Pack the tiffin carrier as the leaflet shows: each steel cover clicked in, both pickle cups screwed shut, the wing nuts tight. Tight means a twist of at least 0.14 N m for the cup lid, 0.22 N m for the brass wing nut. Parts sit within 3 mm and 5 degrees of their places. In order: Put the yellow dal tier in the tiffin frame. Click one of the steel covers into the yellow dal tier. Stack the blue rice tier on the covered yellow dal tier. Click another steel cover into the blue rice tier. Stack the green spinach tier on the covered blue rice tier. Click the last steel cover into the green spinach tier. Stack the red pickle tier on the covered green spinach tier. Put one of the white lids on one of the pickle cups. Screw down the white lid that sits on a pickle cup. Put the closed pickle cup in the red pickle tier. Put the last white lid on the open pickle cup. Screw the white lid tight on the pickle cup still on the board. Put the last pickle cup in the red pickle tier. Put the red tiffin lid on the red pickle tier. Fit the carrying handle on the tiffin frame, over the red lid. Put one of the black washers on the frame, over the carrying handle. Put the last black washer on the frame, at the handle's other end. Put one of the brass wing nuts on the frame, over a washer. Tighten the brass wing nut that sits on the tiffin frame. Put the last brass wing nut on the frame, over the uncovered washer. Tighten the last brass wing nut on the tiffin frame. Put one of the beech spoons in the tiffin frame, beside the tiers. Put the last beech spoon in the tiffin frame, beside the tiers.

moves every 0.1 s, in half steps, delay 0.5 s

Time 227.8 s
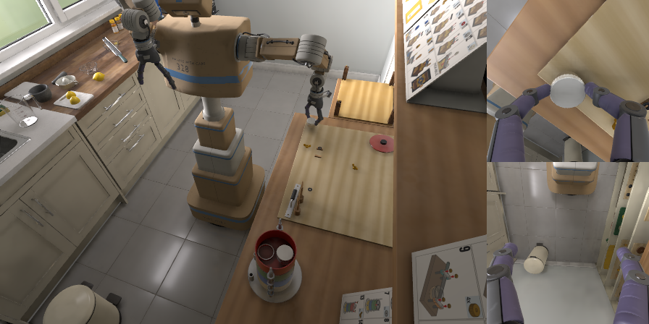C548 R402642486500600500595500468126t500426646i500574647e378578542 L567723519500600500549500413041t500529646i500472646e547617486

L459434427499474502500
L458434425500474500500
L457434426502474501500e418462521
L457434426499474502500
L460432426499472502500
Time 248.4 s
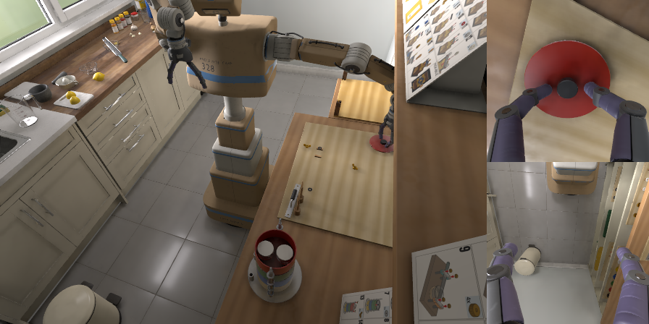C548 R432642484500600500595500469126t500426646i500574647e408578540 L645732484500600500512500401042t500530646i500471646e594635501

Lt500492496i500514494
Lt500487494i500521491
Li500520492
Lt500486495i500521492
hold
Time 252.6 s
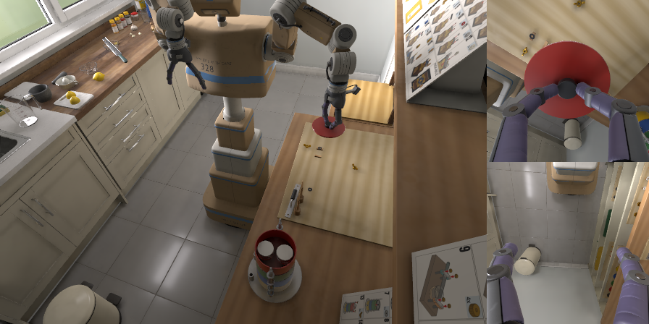C548 R431642483500600500595500469126t500426646i500574647e407578538 L564669446500600500530500405020t500518646i500481646e525582488

B534494499
B536494500
B540494500
B542494500
B543493500
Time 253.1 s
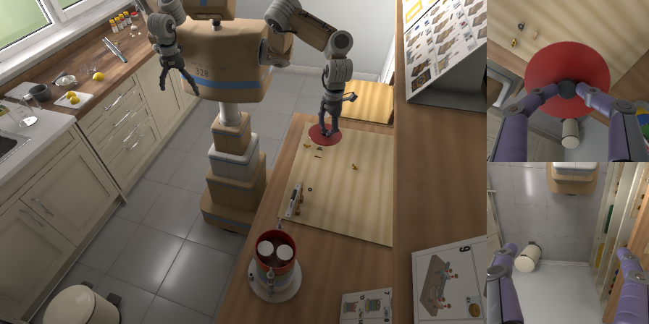C548 R426642472500600500595500469126t500426646i500574647e402578528 L559669435500600500530500405020t500518645i500481646e520582477

B545493499
B547493499
B548493500
B549492500
B549492499
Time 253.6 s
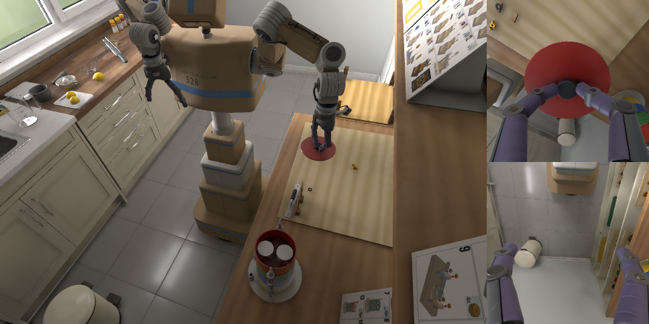C548 R416642454500600500595500468126t500426646i500574647e393578510 L549669417500600500530500405020t500518646i500481646e511582459

B549492499
B548493500
B548493500
B546493500
B546493500
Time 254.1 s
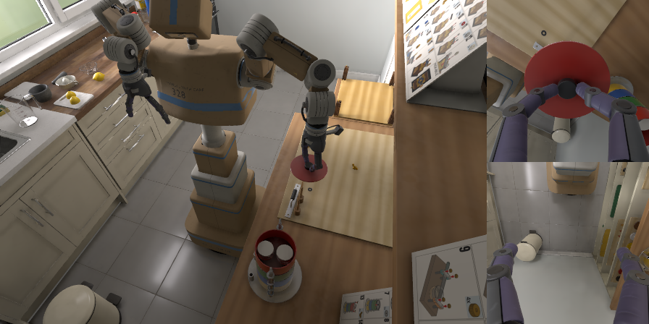C548 R405642432500600500595500468126t500426646i500574647e381578488 L538669395500600500530500405020t500518646i500481646e499582437

B543493499
B542493499
B539494500
B538494500
B535494500
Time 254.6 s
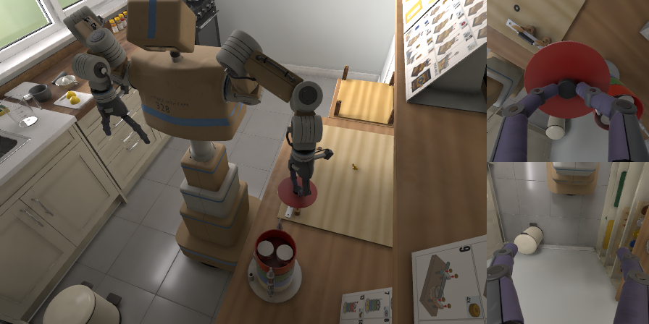C548 R393642409500600500595500468126t500426646i500574647e369578465 L526669371500600500530500405020t500518646i500481646e487582413

B531495500
B528496499
B525496499
B521497500
B517498500
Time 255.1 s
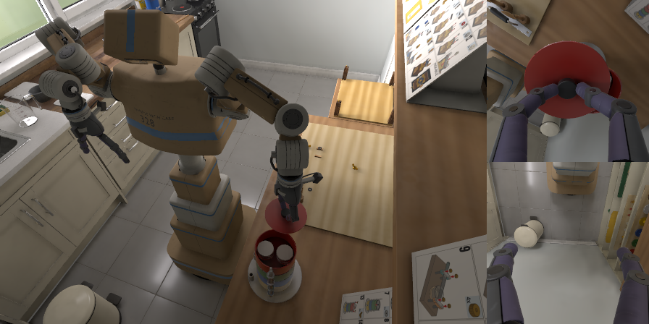C548 R382642389500600500595500468126t500426646i500574647e359578446 L515669352500600500530500405020t500518646i500481646e477582394

B514498500
B510498500
B506499500
hold
hold
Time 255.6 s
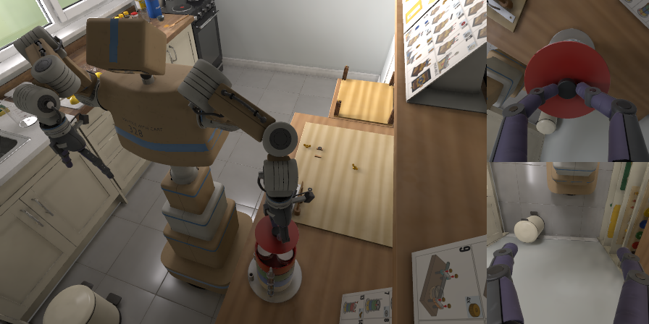C548 R375642376500600500595500468126t500426646i500574647e352578433 L508669339500600500530500404020t500518645i500481646e470582381

hold
hold
hold
L504520508
L510542513
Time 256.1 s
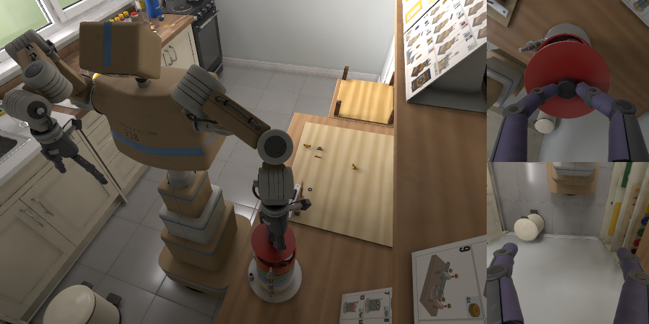C548 R373642372500600500595500468126t500426646i500574647e350578429 L506669334500600500530500404020t500518646i500481646e468582377

L508548512
L502542507
L497532503
L497524503
hold
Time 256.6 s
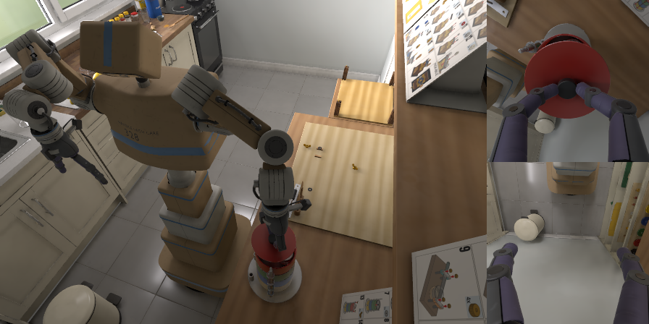C548 R373642372500600500595500468126t500426646i500574647e350578428 L506671335500600500529500404020t500518646i500481646e468583376

L499500504
hold
hold
hold
L499500502
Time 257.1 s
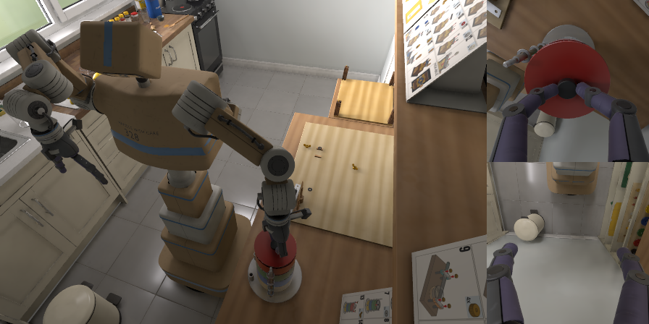C548 R373642372500600500595500468126t500426646i500574647e350578429 L508682336500600500529501404020t500518646i500481646e467588371

L499506502
L497506503
L499506504
L499506504
L497496503500500500500
hold
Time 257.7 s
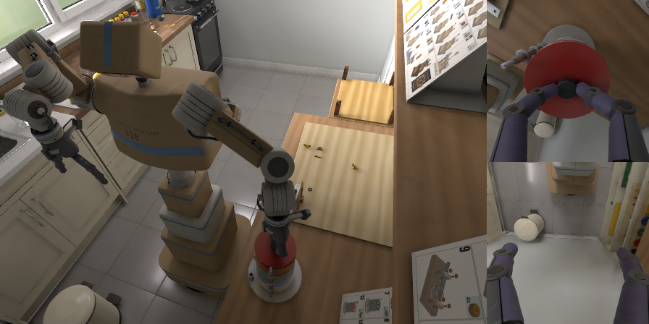C548 R373642372500600500595500468126t500426646i500574647e350578429 L508683336500600500530500404020t500518646i500481646e467588370

hold
hold
hold
hold
hold
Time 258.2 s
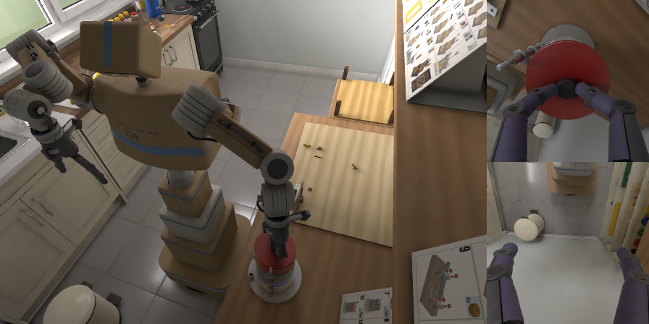C548 R373642372500600500595500468126t500426646i500574647e350578428 L507684336500600499530499404020t500518645i500481646e467589370

L499498504
L499500504
hold
hold
L497500503
hold
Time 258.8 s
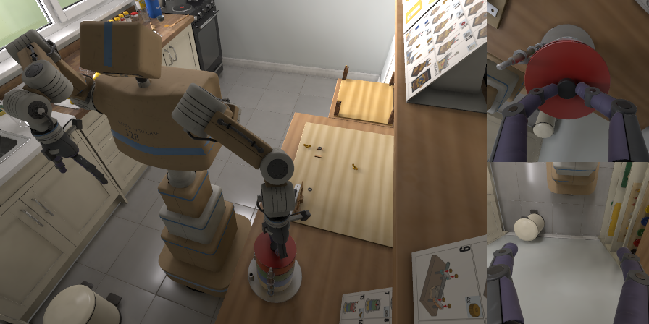C548 R373642372500600500595500468126t500426646i500574647e350578429 L507684336500600500530500404020t500517645i500481646e467589370

L499498504
L497496503
hold
L498494506
hold
L499498504
L499500504
L499500504
